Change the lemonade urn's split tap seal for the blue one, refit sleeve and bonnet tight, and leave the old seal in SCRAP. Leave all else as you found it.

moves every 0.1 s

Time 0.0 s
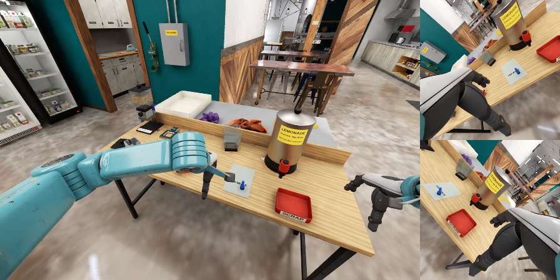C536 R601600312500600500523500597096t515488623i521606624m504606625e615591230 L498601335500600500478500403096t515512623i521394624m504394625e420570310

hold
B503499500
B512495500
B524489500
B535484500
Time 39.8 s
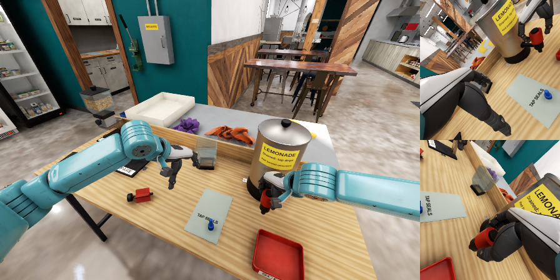C536 R547618331499600499483501599046t515516624i524577625m506577626e610552266 L477602342500600500439500421096t515512623i524395624m506394625e398577295

R500499502501558500500
R500500501500557499500e462512528
R500501500499557499500e457505529
R500500500499557499500
R500500500499557499500e454500524
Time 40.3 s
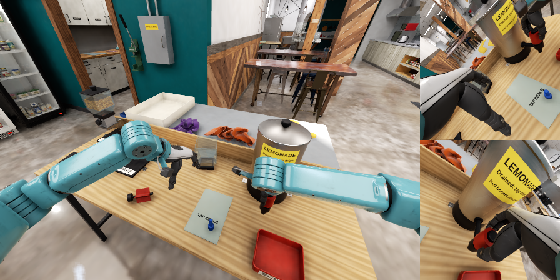C536 R548618331499600500582501558046t515516624i524577625m506577626e592559279 L478603342500600500439500421096t515512623i524395624m506394625e399577295

R500501499499557499500e453488523
R500500500499557499500e455482519
R500500500500557499500e457485515
R500499500500553499500e463491510
R500499500500534500500
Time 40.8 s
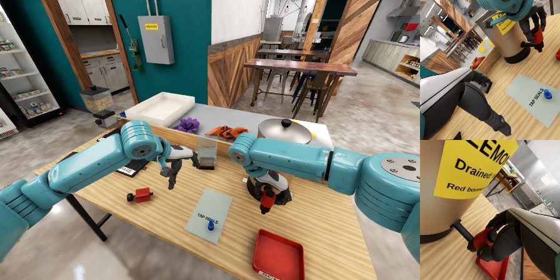C536 R548618331500600500596500471046t515516624i524577625m506577626e571553287 L478602342500600500439500421096t515512623i524395624m506394625e399577295

R500499500500513500500
R500500499500502500500
hold
hold
R500501501500499500500t500505500i500496501m500495500
hold
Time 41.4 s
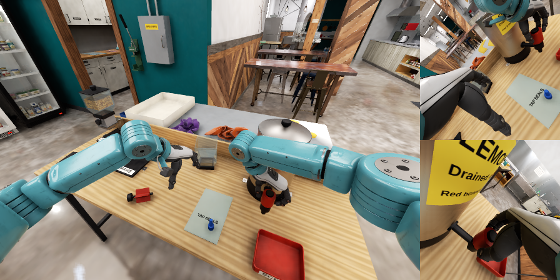C536 R548618331499600500592500460044t515517624i524576625m506576626e569553288 L477602342500600500439500421096t515512623i524395624m506394625e399577295

R500500500500499500500t500505500i500495500m500495500
R500500500500499500500t500501500i500494500m500495500
R500500500500498500500i500498500m500499500
R500500500500495500500t501508499i499495499m500497499
R500500501500477500500t501516497i499492498m500494498e512490498
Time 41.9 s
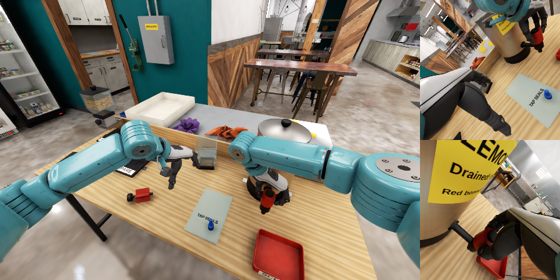C536 R548618331499600500593500464037t515520625i524573626m506572626e569553288 L477602342500600500439500421096t515512623i524395624m506394625e399577295

R500500501500457500500t502521495i499489497m500491497
R500500500501446500500m500491497
R500499500500444501500t502520495i499488498m500490497e537481490
R500499500500444501500
R500499500500444500500e538482484
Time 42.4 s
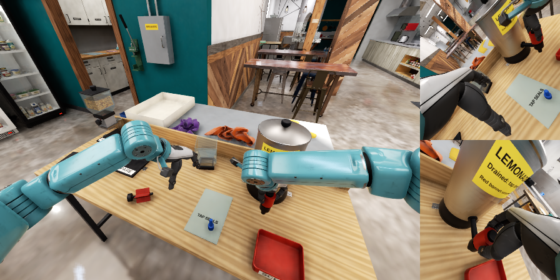C536 R548618331499600500586501551034t515522624i525571626m506571625e585544284 L477602342500600500439500421096t515512623i524395624m506394625e399577295

R499500500500444500500
R499500500500444500500e540487477
R499500499500443501500
R499500499500444501500e532490476
R498500499500447501500
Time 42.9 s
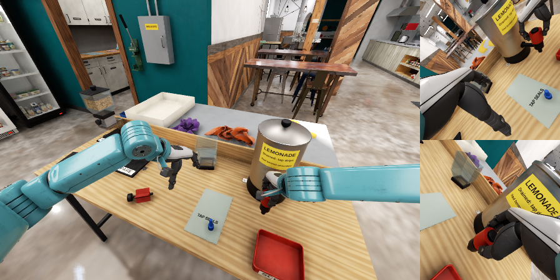C536 R548618331500600500503500600034t515522624i525572626m506571625e604538272 L477602342500600500439500421096t515512623i524395624m506394625e398577295

R498500498499449500500e509479489
R498500498499459501500
R498500498500472501500
R500501499500480501500e489484505 Le499500500
R500501500499482500500e495495503
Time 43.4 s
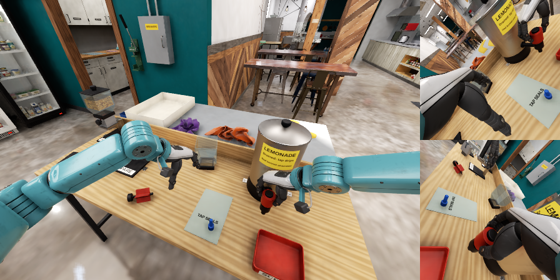C536 R548618331499600501441499580034t514522624i525572626m506572625e604528270 L478603342500600500439500421096t515512623i524395624m506394625e399577295

R499501501499482500500
R499500500500481500500
R499501500500476500500e516546493
R499500500500468499500e510553495
R500500500500464500500e499550501
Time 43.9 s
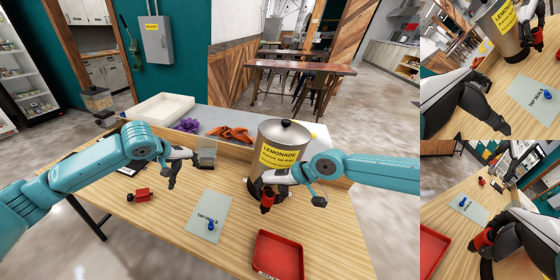C536 R547617331500600500413500550034t514521624i525571626m506571625e609544268 L477602342500600500439500421096t515512623i524395624m506394625e398577295

R500498499500472500500t504520495i498489497
R500497499
R500496500500497500500
hold
hold
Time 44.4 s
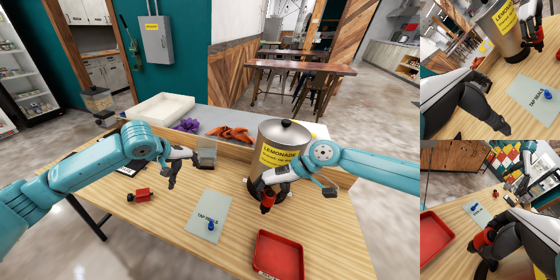C536 R548616331499600500404500527034t516521624i525571626m506571625e608552269 L477602342500600500439500421096t515512623i524395624m506394625e399577295

hold
R500489500 Lt500497501i500507501m500504500
R501477500 L500500500500500501500t500491501i500512501m500509500
R504469500501503500500 Lt500489501i500514501m500512500
R507471498500507500500 L502500500t500488500i500512500m500512500
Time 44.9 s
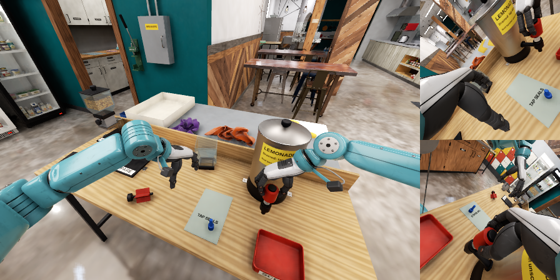C536 R548609331500600500404499529034t516521624i525571626m506571625e609548267 L477602342500600500439500421085t515504625i524406626m506402625e399577296

R514480497500513500500 L511499498500502500500t500489500i500511500m500512500
R519491496500517500500 L523499496500503500500t500488500i500511500m500512500
R522498495500520500500 L538498494500504500500t500486500i500511500m500512500
R522500495500520500500 L549498493500505500500t500488500i500511500m500512500
R522500495500520500500 L554497492500506500500t500489500i500505500m500511500
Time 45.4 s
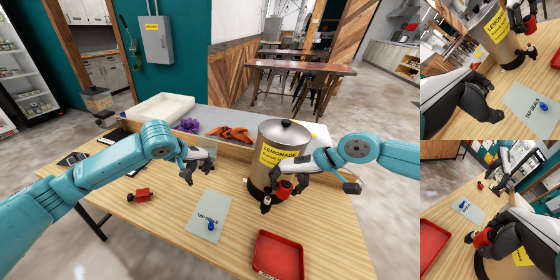C536 R558603329500600500417500556034t516521624i525571626m506571625e617543258 L492602340500600500435500424049t515486624i524423626m506420625e411579301

R522500495499520500500 L554497491500506500500t500497500i500504500m500505500
R522500495500520501500e511490482 L554497491500506500500t500498500i500502500m500504500
R522501494500520500500 L554497492501506500500t500501500m501500500
R522501494500520500500 L554498492501506499500t500491499i499505499m500505499
R522503495500520500500 L554498491500506499500t500498500i500501500m500501500
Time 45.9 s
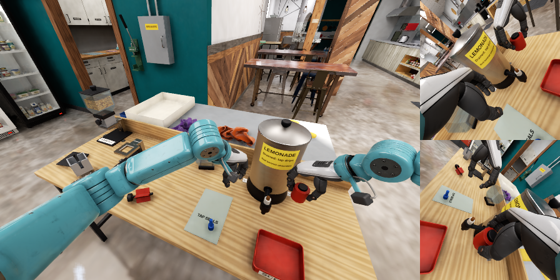C536 R569604326500600500442500582034t516521624i525571626m506571625e623539249 L520600335499600500427500432038t515481624i524428625m506427625e436579308

R522505496500520500500 L554498491500506500500t500493499i500503499m500504499
R521508495499520500500 L553501492500506500500t500501500i500498500m500499500
R521513495499520500500 L546514493500505499500i500498500
R520519495500519500500 L536526494500504499500
R518530496500517500500 L521531496
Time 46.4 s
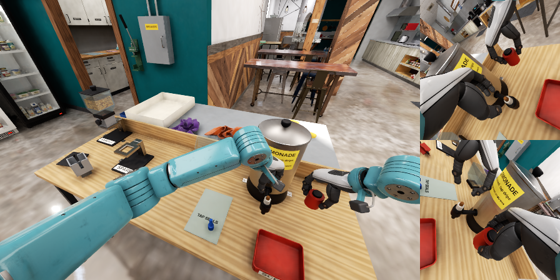C536 R580609323499600500475500597034t516521624i525571626m506571625e626541242 L545605331499600500420499439034t515478624i524428625m506428625e457578306

R515542496500514500500 L508528499
R509550498500508500500t501520495e497520506 L501518500
R503551499500503500500
R499545499
R499537499
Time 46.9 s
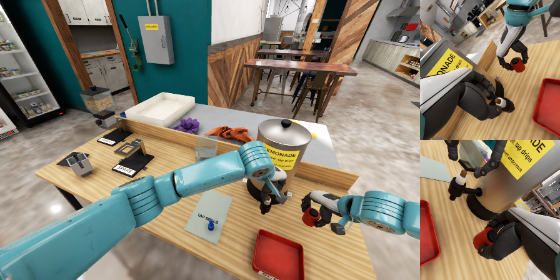C536 R585633322499600499488500599034t515521624i525571626m506571625e625552245 L547613331500600500420499440035t515478624i524428625m506428625e458581304

R500529500
R500526500
R499520500
R500514500
R500507500
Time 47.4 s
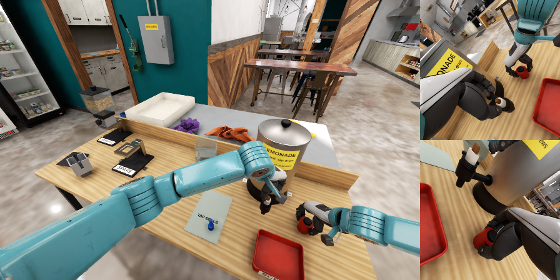C536 R584646322499600500488500599034t515521624i525571626m506571625e623559247 L547613331500600500420500440035t515478624i524428625m506428625e458581304

hold
hold
R500501500
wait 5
L501500501
hold
hold
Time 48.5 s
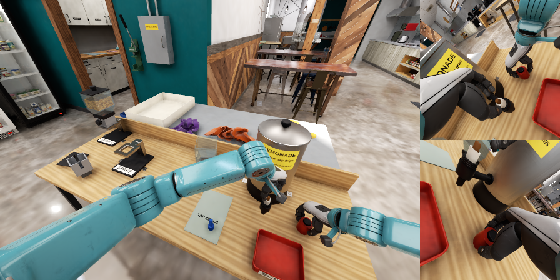C536 R584646322499600500488500599034t515521624i525571626m506571625e623560247 L548613331500600500420500440035t515478624i524428625m506428625e458581304

hold
Rt501510498i499494499m500495499 L500505501t500496500i500504500m500504500
Rt500501500i500499500m500499500 L500510501
Rt500499500i500501500m500501500 L500514500i500504500m500504500
Rt500499500i500502500m500502500 L500514500t500497500i500504500m500504500
Rt500499500i500503500m500503500 L500514500t500497500i500504500m500504500
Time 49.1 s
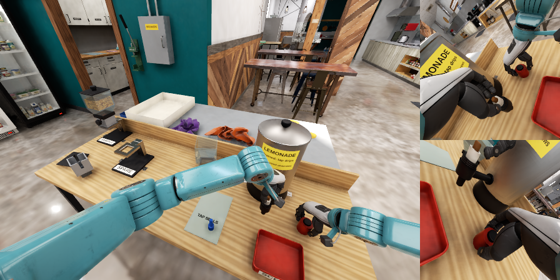C536 R584646322499600500488500599038t515519624i525573626m506572625e623560247 L548618331500600500420500440026t515474624i524432625m506433625e458583303

Rt500498500i500503500m500503500 L500512500t500497500i500504500m500504500
Rt500497500m500503500 L500507500t500497500i500505500m500504500
Rt500499500i500503500 Lt500497500i500504500m500504500
Ri499501500 Lt500497500i500505500m500504500
Lt499497500i500505500m500504500
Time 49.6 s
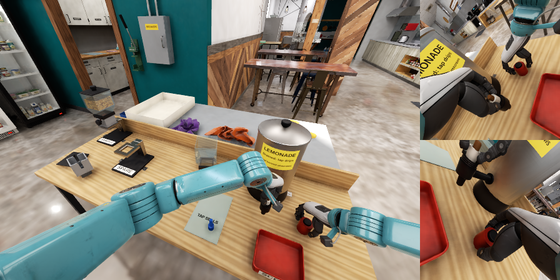C536 R584646322499600500488500599044t515517624i525576626m506576625e623560247 L548621331500600500420500440017t516470624i524438625m506438625e458585302

Rt500501500 Lt499501500i500505500m500502500
R500498500 Lt500497499i500501499
R500490500 Lt501491497i499503498m500503498
R500481500e504486498 L500499500t502486496i499504498m500505497
R500474500e505482497 L500491500i499505498e499494505
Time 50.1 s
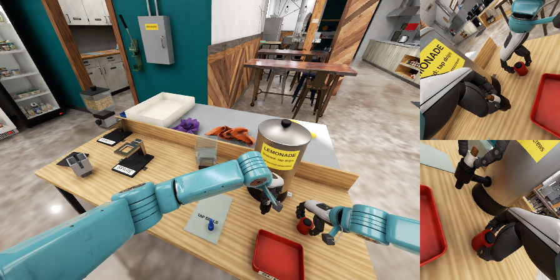C536 R584642322499600500488500599043t515518624i524576626m506576626e623557247 L548621331500600500420499440013t515468624i524440625m506440625e458585302

R501470500e505481496 L500482500t501489497i499506498m500505498
R501463500 L500476500
R499457501 L498474500
R494453502 L489475505
R488452503 L476479511
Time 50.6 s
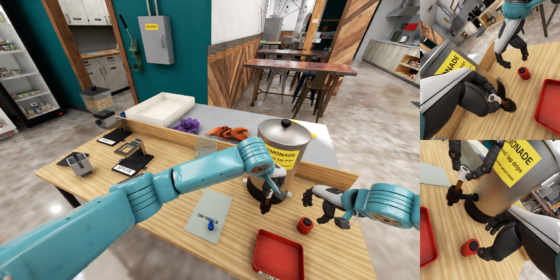C536 R583622323499600500488500599043t515518624i524576626m506576626e626547243 L546609332500600500420500440012t516468624i524440625m506440625e457579305

R475457506 L461487518
R462467508e489484522 L451496521
R453480511e481489534 L447504523
R448491512e477495538 L449510522
R446497512e472500540 L457523519
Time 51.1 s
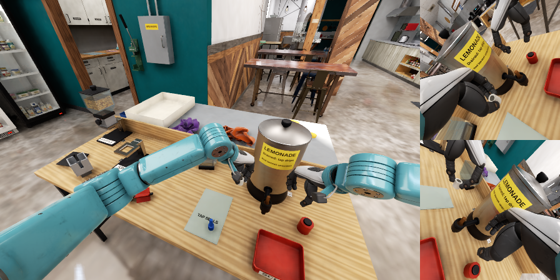C536 R564607327500600500488500599043t515518624i524576626m506576625e620540255 L522608342500600500420500440012t516468624i524440625m506440625e436580307

R449501511e471502537 L465535515
R463510508e477506527 L478545509
R480517504 L488549505
R494514502 L497543502
L499534500
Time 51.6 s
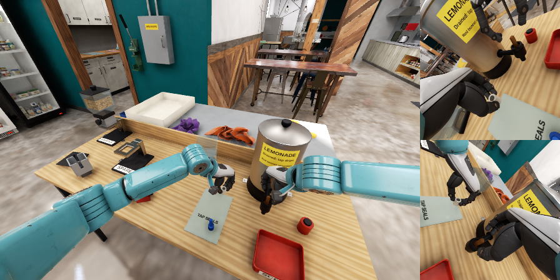C536 R548612331499600500488500599043t515518624i524576626m506576626e610543267 L512629347500600499420499440012t516468624i524440625m506440625e427588301

L500528499
L500527500
R500500500 L501526500
L500525500
L500520500
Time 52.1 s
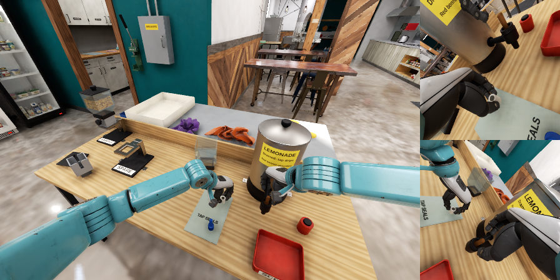C536 R548612331499600500488500599043t515518624i524576626m506576625e610543267 L512642347500600499420499440012t516468624i524440625m506440625e429593298

L500514500
L500508500
hold
hold
hold
hold
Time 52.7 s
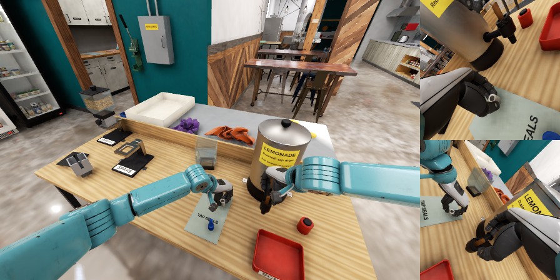C536 R548612331499600500488500599043t515518624i524576626m506576626e610543267 L512647347500600500420500440012t516468624i524440625m506440625e430594297

hold
hold
R500505500t500505500i500494500m500495500 Lt501495499i499503499m500503499
R500510500 L500500500t500501500i500501500m500501500
R500513500t500505500i500493500m500495500 Li500499500m500499500
R500512501t500504500i500493500m500495500 L500498500t500501500i500498500m500498500
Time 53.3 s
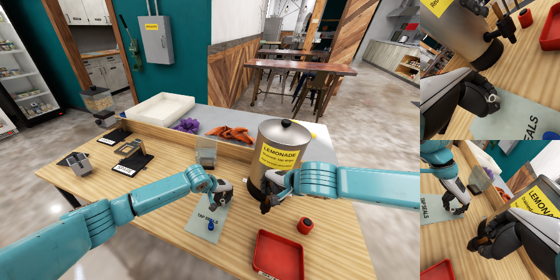C536 R548616331499600500488500599032t515523624i524570626m506571625e610545267 L512647347500600500420500440015t515470624i524440625m506439625e430594297

R499512500t500504500i500493500m500495500 L500490500t500502500i500497500m500497500
R499511500t500504500i500493500m500495500 L500480500t500503500i500497500m500497500
R500507500t500504500i500493500m500495500 L500473500t500507500i500492500m500492500e495489508
Rt500504500i500493500m500495500 L500470500t500505500
Rt500505500i500493500m500495500 L500468499
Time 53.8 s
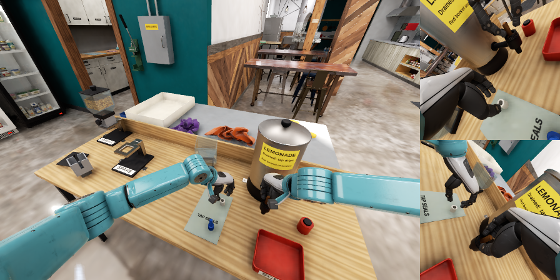C536 R548620331499600500488500599018t515528624i524559626m506563626e609548268 L511635347500600500420500440029t515475624i524431625m506431625e428590299

Rt500505500i500493499m500494500 L498470494
Rt500505500i500493499m500494500 L489478479t500501500
Rt500505500i500498499m500494500 L480489463
Rt500505500m500494500 L475497452
R500500499t500505500m500499500 L476500452
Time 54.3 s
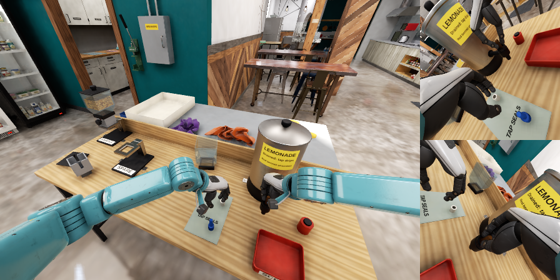C536 R548620331499600500488500599005t515535625i524555625m506556627e609548268 L503627331500600500420500440031t515476624i524430625m506430625e417590296

Rt500505500m500500499 L482508464
Rt500504498i499497499m500495497 L489514478
Rt501511496i498493498m500490496 L495512490
Rt501513495i498492497m499489495
R500498500t501514495i498492497
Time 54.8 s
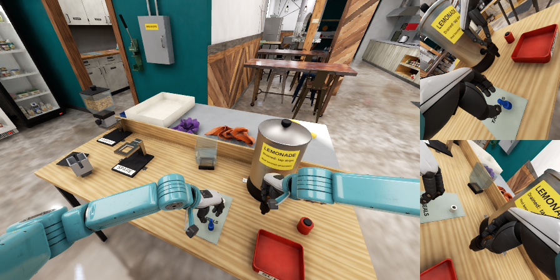C536 R548620331499600500488500599002t516537624i524553625m506556626e609548268 L499631323500600500420500440031t515476624i524430625m506430625e410593290

R500497499t501516494i498492497m499489495
R500495499t501514495i498494498m500490496
R500493500t501516494m500489495
R500492500t501518493i498493497m500488494
R500492500i498492496
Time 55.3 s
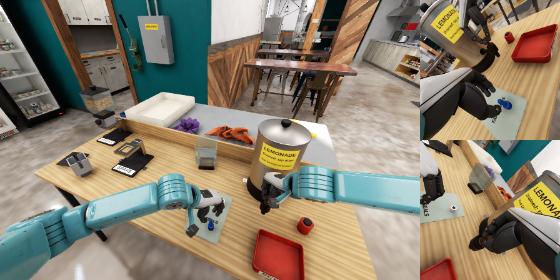C536 R548618331500600500488500599001t516538624i524552625m507556626e609547267 L499631323500600500420500440031t515476624i524430625m506430625e410593291

R499492500t502519492i498491496m499486493
R499492500
R499489499
R500489499
R500489499
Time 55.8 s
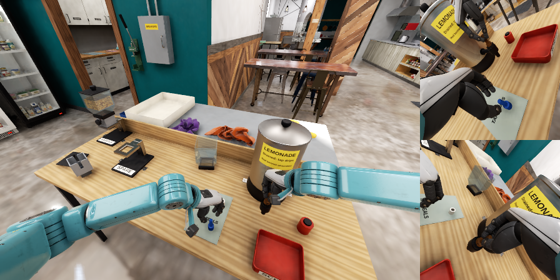C536 R548615331499600500488500599000t516538624i525551624m507556626e610546267 L499631323500600500420500440031t515476624i524430625m506430625e410593291

R500489500e500492500
R500489499e500491500
R499487499t501519493i497493498e501491499
R500489499e499493500
R501491500e499494500
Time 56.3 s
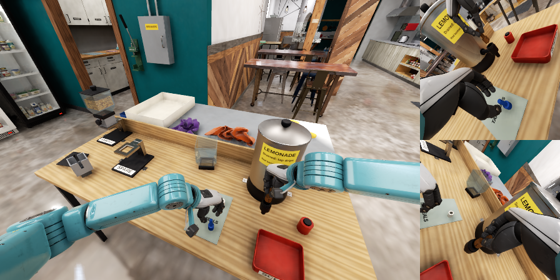C536 R548609331499600500488500599000t516538624i524551625m506556626e610542267 L499632323500600500420500440031t515476624i524430625m506430625e410593291

R500494500
R500501500t501516494i498494497m499488494
Rt500513495i499496498m499489494
hold
hold
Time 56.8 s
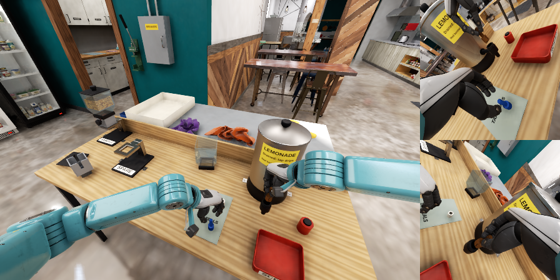C536 R548609331499600500488500599001t516538624i524551625m506555626e610541267 L499632323500600500420500440031t515476624i524430625m506430625e410593291

hold
hold
R502495491500497500500 L501505500t500496500i500504500m500504500
R503490481500492500500t500512496i499497499m500490495 L501511501
R506491468500487500500t500511496 L501514501i500504500m500504500
R508497459500482500500m499491496 L500514500t500497500i500504500m500504500
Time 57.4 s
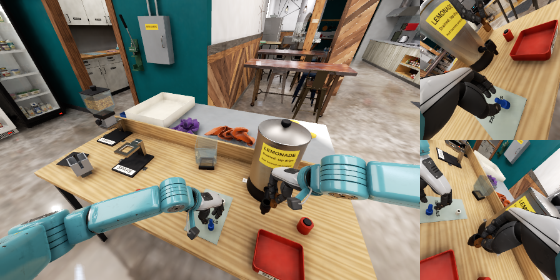C536 R549606321500600500474500597001t516537624i524552625m507556626e615540261 L499636323500600500420500440023t515473624i524434625m506434625e410594290

R508502454500480500500e525498465 L500514500i500504500m500504500
R508506453500480500500t500513496m499489495e523499464 L500513500t500497500i500504500m500504500
R507518457500482500500t500514495i498496498m500489494e518507468 L500508500i500505500m500504500e499501500
R506531462499484500500t500515495i498495498e513515475 Lt500497500i500504500m500504500
R504543475499489500500t500513496i499497499m499490495e506520488 Lt500497500i500505500m500504500
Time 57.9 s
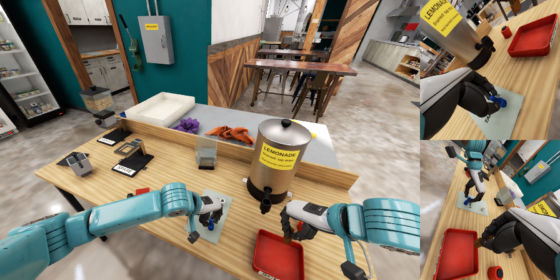C536 R553615299500600500445500583001t515537624i524552625m507556626e626543244 L499640323500600500420500440013t515469624i524441625m506440625e410595289

R502549487t499510497m499491496 Lt500497500i500505500m500504500
R501545495i499498499 Lt500497500i500505500m500504500
R500536499500499500500t500511496i499497499m499490495 Lt500497500i500505500m500504500
R499529500t500513496 Lt500496500i499505500m500504500
R500525500t500510497i499498499 Lt500501500i499500499m500505500
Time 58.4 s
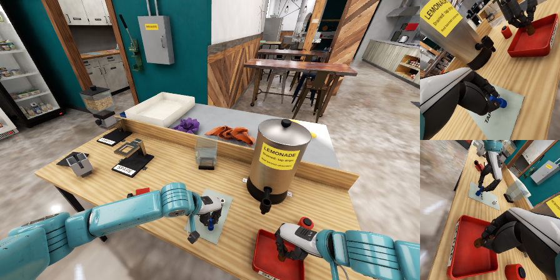C536 R553635297500600500442500582001t515538624i524552625m507556627e625554245 L499640323500600500420500440005t515466624i524446626m506446625e410595289

R500520500 Lt500497500i499503499m500501500
R500514500 L500499500t501491497i499505498m500502498
R500508500 L500491500t501487496i499506498
L500481500m499503498
L500471500i498507498m499505498
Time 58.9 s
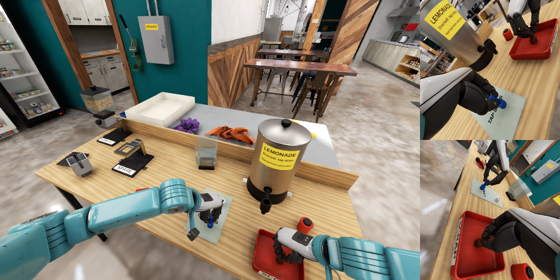C536 R553640298500600500442500582001t515537624i524552625m507556626e624559246 L499635323500600500420500440003t515464624i524446626m506447625e410594290

L502463500
L506455501i498508497
Rt500512496 L513451502m500503499
Rt500510496 L524454504
L534462506
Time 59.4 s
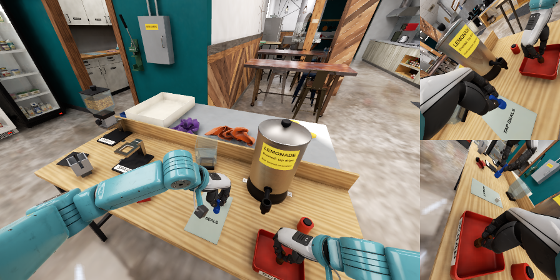C536 R553640297500600500442500582001t515537624i524552625m507556626e624559246 L507612324500600500420500440002t514464624i525447626m506448625e417587299

L544473508
Rt500510497 L551483509
Ri500499500 L555492509
L555498509t503489497i497509497
Rt500512496i499498499m498489494 L555500509t503488497m500504498
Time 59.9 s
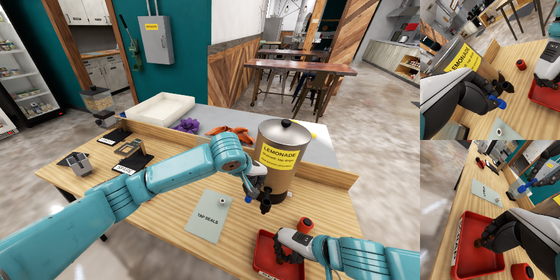C536 R553640297500600500442500582001t516537624i524552625m507555626e624559246 L531606328499600499420499440002t515464624i525446626m506448625e444582306

Rt500513495i499497499 L553502509t503486495i497510496m500505497e547487500
Rt500512496i499498499 L539509507i497511496
Rt500510497m500491496 L522516505t503486495m500506497
L508514503501500499500
L502506501t502488496m499504498
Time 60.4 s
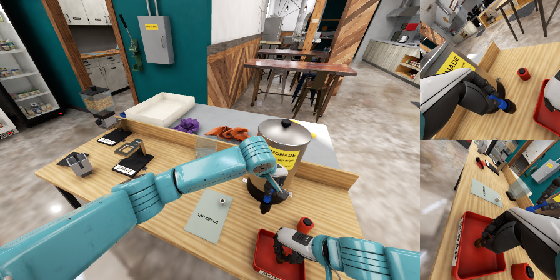C536 R553640297500600500442500582001t516537624i524552625m506555626e624559245 L548610331499600500420499440001t515464624i525446626m507448624e459580304

R500500500t499510497 Lt502491498i497510497m499503499
hold
Lt502490497
Li498509496
hold
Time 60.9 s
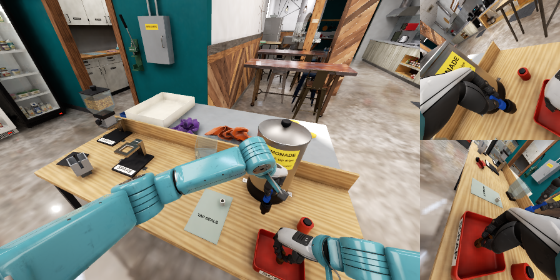C536 R553640297500600500442500582001t516537624i524552625m506555626e624559245 L548610331500600500420500440001t514464624i525447626m506448625e459580304

hold
Rt499505499i500499500m500495498 L503501500
Rt500500499i500499500m500499500 L505502500
Rt500499500i500501500m500501500 L504502500
Rt500499500i500502500m500502500 L502503501
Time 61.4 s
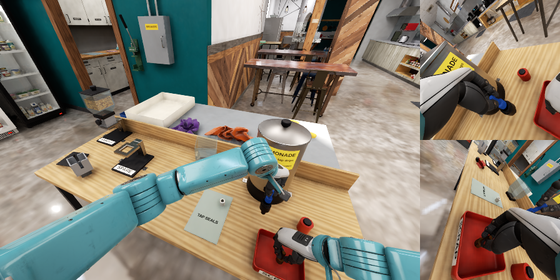C536 R553640297500600500442500582004t516536624i524553625m506556627e624559246 L549611331500600500420500440001t514464624i525448626m506448625e460580304

Rt500498500i500503500m500503500 L500503500
Rt500497500i500504500m500503500 L500503500
Rt500492500i500511500m500510499 L500504500
Rt500487500i500517500m500514499 L500504500
Rt500483500i500519500m500517499 L500504500
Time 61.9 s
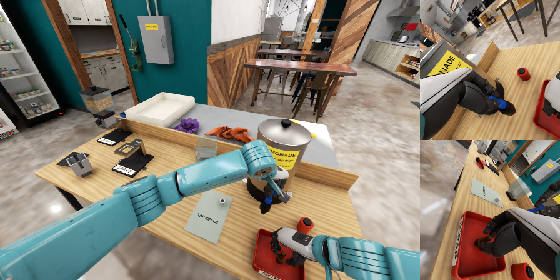C536 R553640297500600500442500582026t516526624i524567625m506568626e624559245 L549613331500600500420500440001t514464624i525448626m506448625e460581304

Rt500482500i499518500m500517500 L500503500t504489497
Rt500486500i499514500m500514500 L500504500
L500505500t504487496i497509496
L500506500t504486495m500504498
L500508500t504484495i496510496
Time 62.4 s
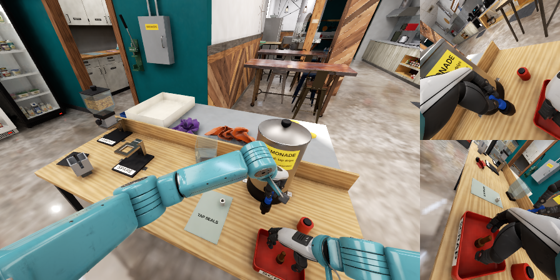C536 R553640298500600500442500582059t515510625i523583625m506584626e624559246 L549613331500600500420500440001t515464624i525448625m506449625e460581304

L500509500
L500510499
L500511499
L500512499
Lt502485495i498509497m500505498
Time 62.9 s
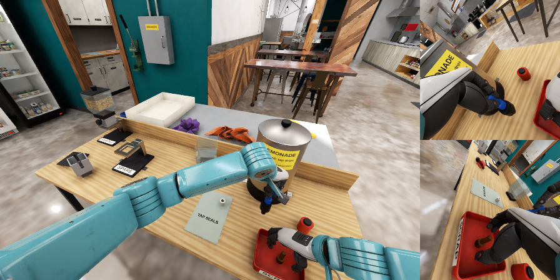C536 R553640298500600500442500582060t515509624i523584625m506585626e624559246 L550614332501600501420501440001t515465624i523448626m506449624e460581304

hold
hold
hold
hold
L500505500
L500500500
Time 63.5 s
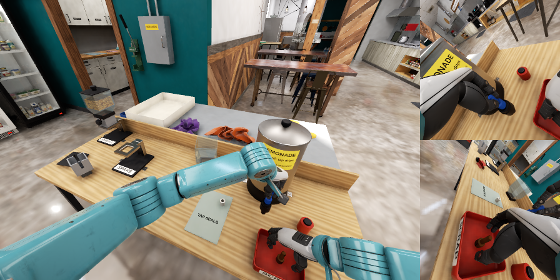C536 R553640298500600500442500582060t515509624i523584625m506585626e624559246 L549614331500600500420500440001t515464624i524448626m506449625e460581303

L500496499
L500493499
L500493500t501488496i498508496
Lt501490497i498507497m500504498
hold
